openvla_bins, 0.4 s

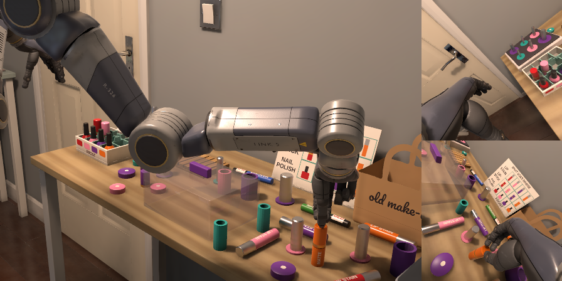R 204 140 933, -1 94 33, 24 -32 92, 6, tips 15 35 124, 24 58 125, 7 55 125, -10 40 66, -21 39 59. L -498 -176 1519, -2 94 33, -70 22 -68, 96, tips 15 12 123, 21 -106 124, 4 -106 125, -13 -107 122, -28 -104 102. Base. Camera 539, 2 -94 -33

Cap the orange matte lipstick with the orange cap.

128 131 129 128 128 128 1 128 132 128 128 125 128 128 126 128 128 128 128 128 128 128 128 128 128 128 128 128 255 128 128 128 128 128 128 128 128 128 128 128 128 128 128 128 128 128 128
